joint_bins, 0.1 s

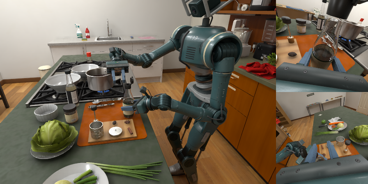R joints 61 -3 -43 65 -93 63 -47, 541 180 210, 1 93 -38, 100 -1 -1, 34. L joints 0 11 5 115 -126 55 -40, 508 176 64, 77 -56 -31, -58 -81 0, 57. Torso joints 465. Base. Camera 587 939 513, -16 -88 -44, -98 18 -1

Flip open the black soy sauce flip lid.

124 133 126 141 126 127 136 78 128 128 128 129 127 129 129 105 128 128 128 128
